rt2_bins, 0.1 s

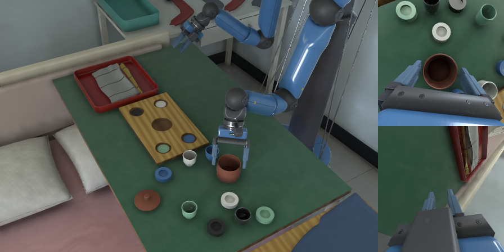R 502 -235 87, 67 0 -75, 75 0 67, 33. L 494 490 62, 18 44 -88, 93 -38 0, 94. Base. Camera 884 1376 1097, -20 -71 -67, -97 25 2

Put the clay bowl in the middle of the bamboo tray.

0 128 128 128 128 128 128 167 128 128 124 128 128 128 1 128 128 128
